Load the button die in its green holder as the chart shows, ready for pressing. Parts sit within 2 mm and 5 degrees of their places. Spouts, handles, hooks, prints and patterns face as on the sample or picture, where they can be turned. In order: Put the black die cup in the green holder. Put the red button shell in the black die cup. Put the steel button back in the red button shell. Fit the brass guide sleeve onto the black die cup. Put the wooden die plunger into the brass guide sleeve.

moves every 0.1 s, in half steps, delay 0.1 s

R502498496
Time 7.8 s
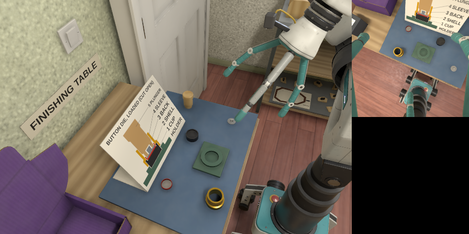C550 R539611353451587489543535583175t500404700i583548700m417548700e563554448

R497508501501500498500t500506500i495497500m505497500
R489522508502500496500t500512500i490494500m510494500
R474544521502500490500t500512500i490494500m510494500
R460564532503500484500t500511500i491495500m509495500
R450584540505500480500t500511500i490495500m510495500
R445598547507500477500t500511500i490495500m510495500
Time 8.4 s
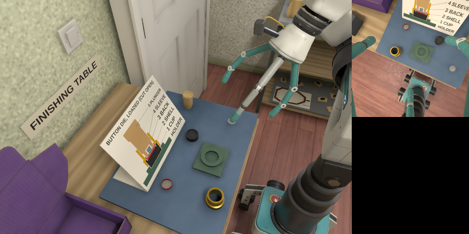C550 R536617356455589490545532583151t500418700i571541700m429541700e561559451

R441604550507500477500t500511500i491495500m509495500
R440606551505500476500t500511500i491494500m509494500
R439608553505500476500t500511500i491494500m509494500
R438610552507500477500t500511500i490494500m510494500
R438610552508500475500t500511500i490495500m510495500e491576524
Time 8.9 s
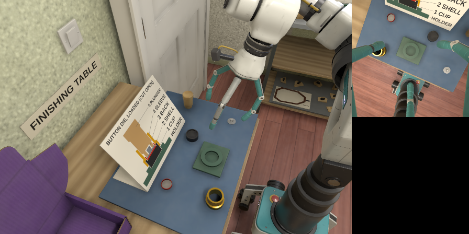C550 R525638367471596493549521584115t500437700i556532700m444532700e556578459

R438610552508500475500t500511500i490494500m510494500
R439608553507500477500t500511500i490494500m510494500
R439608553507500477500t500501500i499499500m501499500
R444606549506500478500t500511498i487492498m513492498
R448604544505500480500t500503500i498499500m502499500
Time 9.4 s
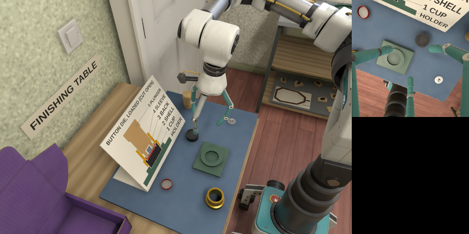C550 R513662378489599497552508585083t500453700i542524700m458524700e554593462

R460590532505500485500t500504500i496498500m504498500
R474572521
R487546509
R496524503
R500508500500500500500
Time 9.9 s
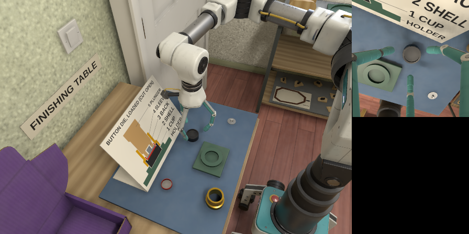C550 R506680386500600500552500585074t500457699i538522700m462522699e551604462

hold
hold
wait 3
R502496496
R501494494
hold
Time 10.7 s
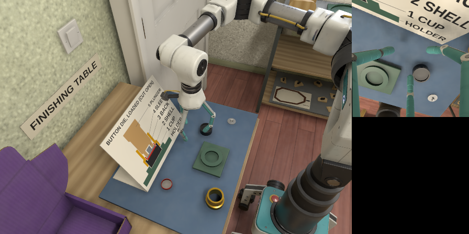C550 R506681386500600500552500585074t500457699i538522700m462522699e551604462

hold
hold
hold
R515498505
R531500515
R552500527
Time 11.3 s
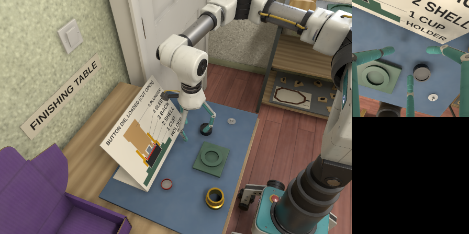C550 R506680385500600500552500585074t500457699i538522700m462522699e551604462

R564500533
R562500532
R551498524
R531498515
R515498505
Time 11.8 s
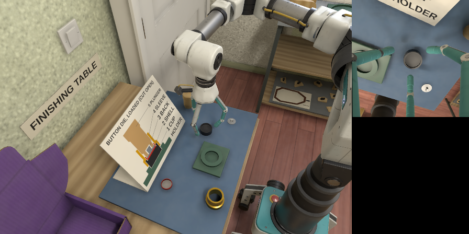C550 R517681392499600500552501585074t500457699i538522700m462522699e559604470

hold
hold
hold
R501506498t500505500i496498500m504498500
R501514498
R501524498t500505500i496497500m504497500
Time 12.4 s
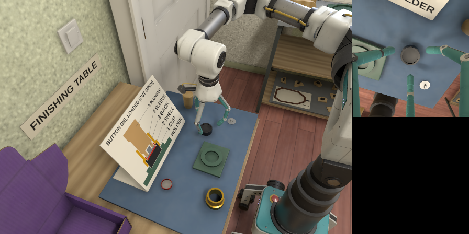C550 R519681393500600500552500585069t500459699i536521700m464521700e560604471

R502528496t500505500i496497500m504497500
R502526496t500505500i496497500m504497500
R502522496t500505500i495498500m505498500e502506501
Rt500505500i495498500m505498500
Rt500505500i495498500m505498500
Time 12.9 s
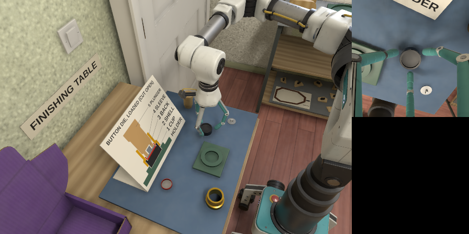C550 R519686392500600500552500585054t500467700i529517700m471517700e560607471

Rt500505500i496497500m504497500
Rt500505500i496497500m504497500
Rt500501500i496497500m504497500
Ri499500500m505497500
Rt500504499i495497499m504498499
Rt500511498i489494497m510495497
Rt500516496i482490494m516491494
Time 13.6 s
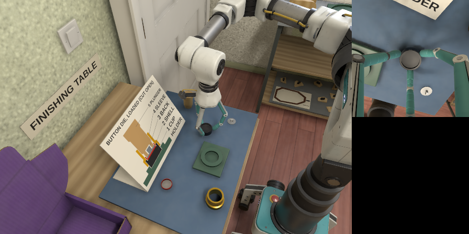C550 R519687392500600500552500585041t500474699i524514700m477513700e560607471

Ri481489494m517490494
R501490494
R501476489i482488494
R503464470m517490494
R505456443
R509456411
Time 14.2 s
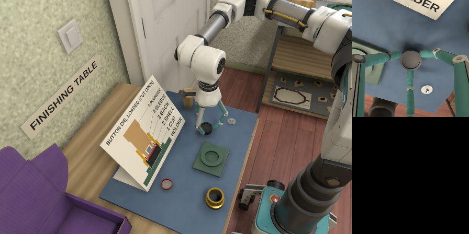C550 R519684391500600500552500585040t500474699i524514700m477513699e559605470

R510462390
R510474381
R512486382
R511500401
R507512428
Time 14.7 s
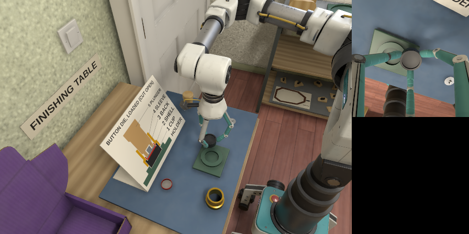C550 R521678369500600500552500585040t500474699i524514700m477513699e544602452

R504516458
R503512479
hold
hold
hold
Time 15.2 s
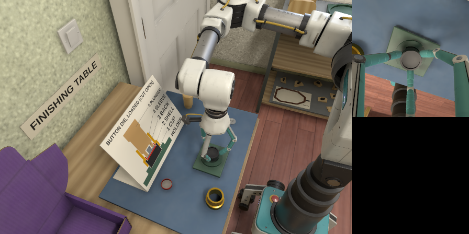C550 R521681362500600500552500585040t500474699i524514700m477513699e542603448

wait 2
R500498496
R500502496
R500508496
R501510498
R501512498
R501512498
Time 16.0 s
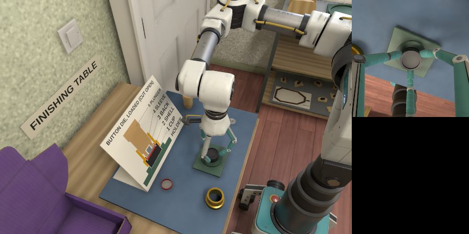C550 R521682361500600500552500585040t500474699i524514700m477513699e542604447

hold
hold
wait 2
R502500496t500507498i490493497m509495497
R501500498500498500500t500501500i499499500m501499500
R501498498t500499500i501500500m499500500
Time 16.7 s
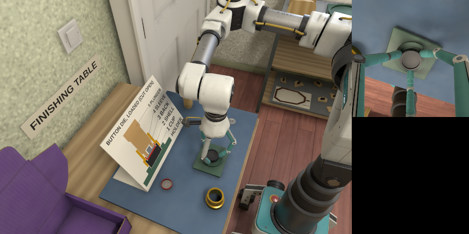C550 R521684361500600500552500585041t500474699i524514700m477513699e542605447

R501498498500496500500t500499500i501501500m499501500
Rt500498500i502501500m499501500
R501494498t500498500i502501500m498501500
R500480496t500492500i506503500m494504500
R494466493t500491500i507504500m492505500
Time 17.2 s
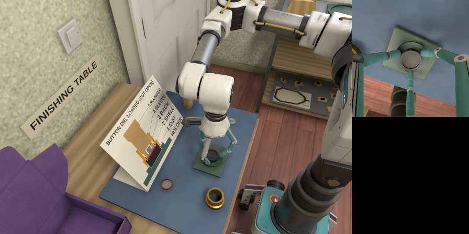C550 R521684361500600500550500586047t500470699i527516700m474515700e542605448

R470460479
R443464462t500497500
R413480445
R398496436502502501500
R389510432
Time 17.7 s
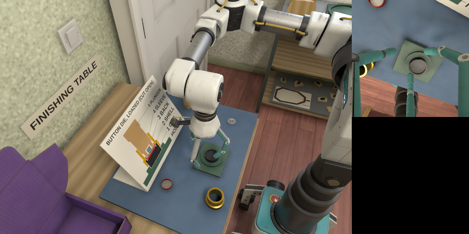C550 R509678354500600500551500586063t500462699i533519700m467519700e537603438

R389520432
R394524434499502502500
R404524441
R423518452499502502500
R444512464
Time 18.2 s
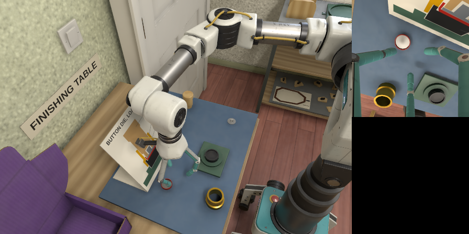C550 R488682342501600500552500586063t500462699i533519700m467519700e531606419

R466506477
hold
hold
hold
hold
R503504499t500503500i497498500m502498500
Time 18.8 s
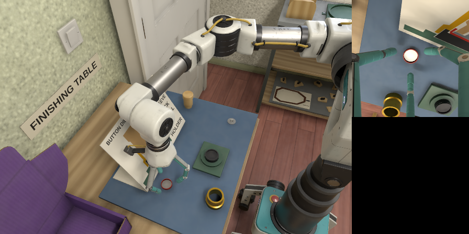C550 R483683339500600500552500585063t500462699i533519700m467519700e530607415

R502510501t500505500i495497500m504497500
R502520501t500505500m504497500
R500524500t500505500i495497500m504498500
R501522498t500505500i495497500m505498500
R501518498t500505500i495497500m505498500
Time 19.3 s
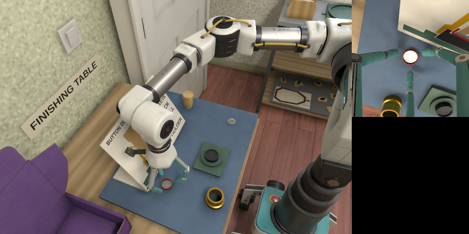C550 R483686339500600500552500585052t500468699i528516700m471516700e530608415

Rt500505500i495497500m504497500
R503504499t500505500i495497500m504497500
Rt500505500i495497500m504497500
Rt500505500i495497500m504498500
Rt500505500i495497500m504498500
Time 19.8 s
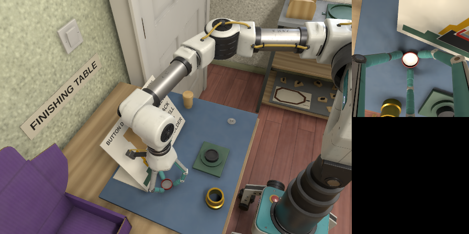C550 R483689339500600500552500585035t500476699i520512700m478512700e530610415

Rt500502499i497498499m503498499
Rt500506498i492495497m508495497
Rt500510496i486492494m514492495
Rt500511496i485492494m514492495
Rt500511497i486492495
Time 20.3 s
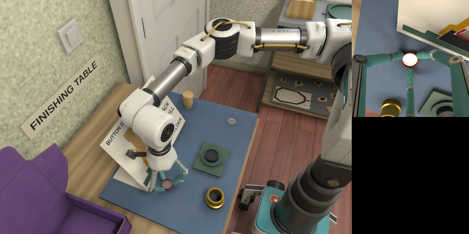C550 R483689339500600500552500585031t500478699i518511699m480512699e530610415

R504490500
R509476504t500510498
R526462515i487492496
R551456528
R577456543
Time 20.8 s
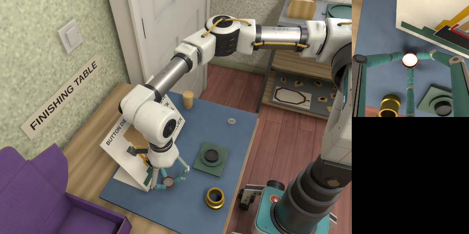C550 R486685341500600500552500585031t500478699i517511699m480512699e530608417

R596460554
R608466562
R614472567e536476597
R612478567
R606486561
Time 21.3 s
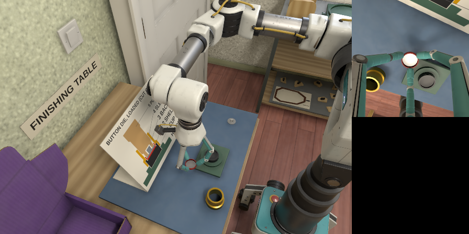C550 R505678353499600500552501585031t500478699i518511699m480512699e536603434

R590498549
R563510534
R539514521
R518512509
hold
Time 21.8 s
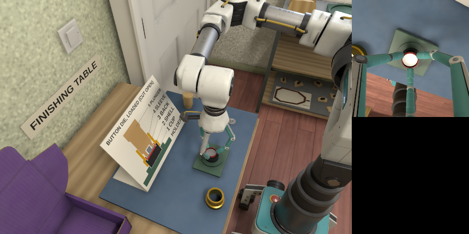C550 R520678362499600500552501585031t500478699i518511699m480512699e542601447

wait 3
R502500496
R502502496
R502508496
R501510498
R501510498
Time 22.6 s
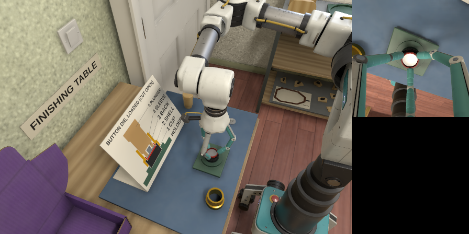C550 R521680362500600500552500585031t500478699i518511699m480512699e542602448

hold
Ri487491495m514491495
hold
hold
hold
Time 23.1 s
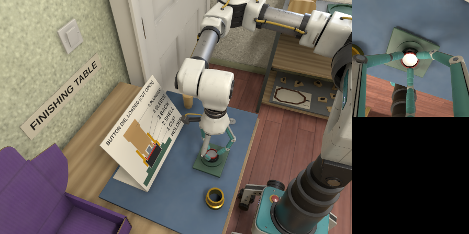C550 R521681362500600500552500585031t500478699i518510699m480511699e542603448

R501500498500502500500t500508498i490494497m510493497
Rt500503499i497498499m503498499
R502500496500504500500t500499500i501500500m499500500
R502500496500504500500t500499500i501501500m499501500
R502498496t500498500i502501500m499501500
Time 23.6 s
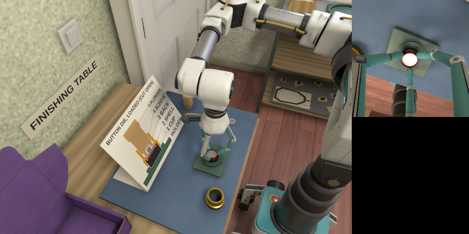C550 R521681362500600500553500585034t500476699i519511699m478512699e542603448

R503494499t500498500i502501500m498501500
R505482504t500495500i506503500m496502500
R510470516t500496500i505503500m497502500
R527468541500502500500
R544474572500504500500
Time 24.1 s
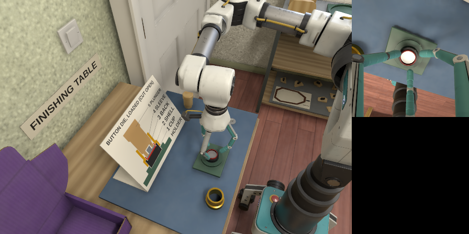C550 R522678363500600500554500584044t500471699i525514699m475514699e543602449

R558488598500508500500
R566496613500510500500
R570504618503512499500
R570508618503514499500e610504605
R567514611503514499500
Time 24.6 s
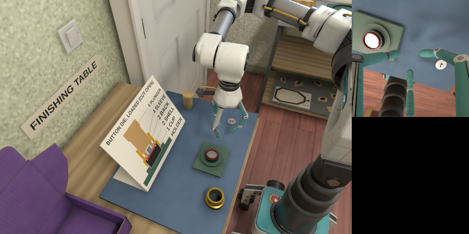C550 R533677384499600499559501581045t500471699i525514699m475514699e557601467

R561520600501514498500
R546526575
R532530549
R516522523
R507512508
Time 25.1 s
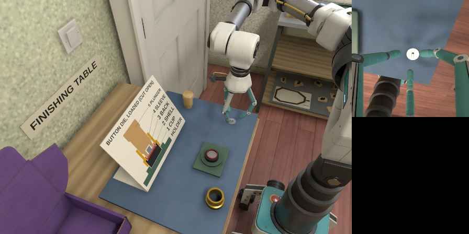C550 R544682402500600499565500576045t500471699i525514699m475514699e578605484

hold
hold
hold
R501504498t500505500i495497500m505498500
R499512497500496500500t500510500i491495500m509495500
R499520497t500511500i490494500m510494500
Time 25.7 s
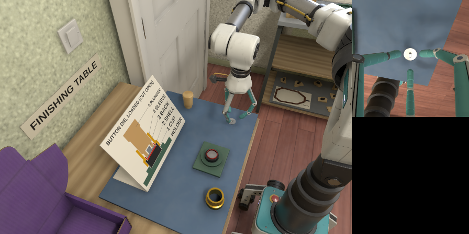C550 R544683403500600500565500576039t500474699i523513699m477513699e578605484

R501524498500494500500t500511500i490494500m510494500
R502522496t500511500i490494500m510494500
R502518496t500503499i496497498m504498498
Rt500501500i499500500m501500500
Rt500499500i499500500m500500501
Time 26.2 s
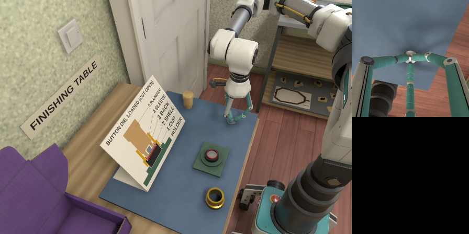C550 R544688402500600500562500578009t500488699i509505698m491505698e578608484

R501500498t500505499i494497499m506497499
Rt500501500i500500501m501500500
Ri500499500m501499499
Rt500502499i496497498m504497498
Rt500503499i496497498
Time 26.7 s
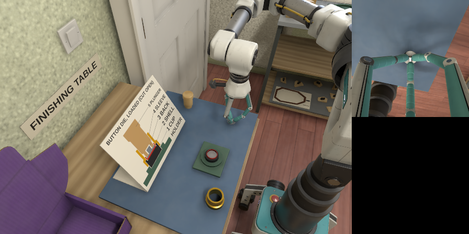C550 R544688403500600500562500578006t500489699i508504699m492504698e578608484

Rm504498499
hold
hold
R497482492
R492466480
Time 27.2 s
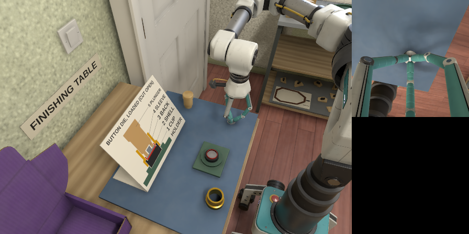C550 R544688402500600500562500578005t500490699i507504698m493504698e578608484

R478454454e457470473
R462452427
R448456400
R439462385m503498499
R437466377i496498499
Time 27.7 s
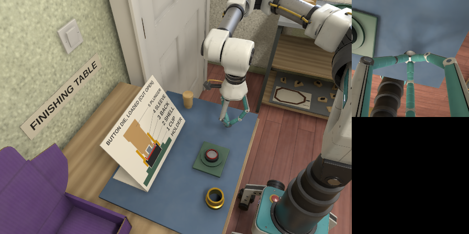C550 R537680391500600500562500578005t500490699i507504698m493504698e567603476

R437470375
R439478380t500503499m504498499
R444486389
R457500413
R471512440i496497498m504497498
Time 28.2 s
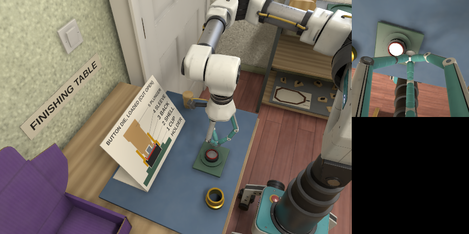C550 R524675365501600500562499578004t500490698i507504699m494504699e544601451

R484514468
hold
R500502496499500502500t500504499
Re503494504
hold
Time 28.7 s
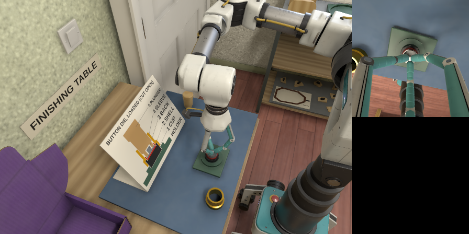C550 R522677362500600500562500578004t500490698i507504698m494503698e542602448

hold
hold
hold
R502502496
R502504496
R502510496
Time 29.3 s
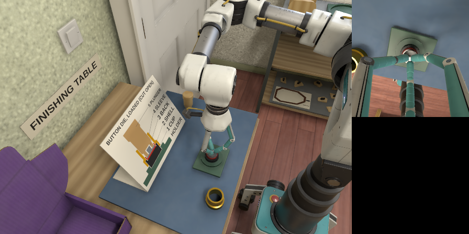C550 R522678362500600500562500578004t500490699i507504698m494503698e542601448

R501512498
R501510498
hold
hold
hold
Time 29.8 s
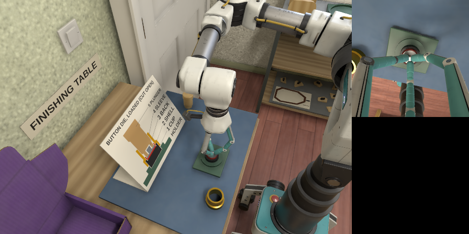C550 R522680362500600500562500578004t500490699i507504698m494503698e542602448

Rt500502499i498497499m503499499
R501498498500498500500t500501500i499499500m501500500
R501498498500496500500t500499500i501500500m499500500
Rt500499500i501501500m498500500
R501498498502496501500t500498500i502501500m498501500
R500494496t500497500i502502500m498502500
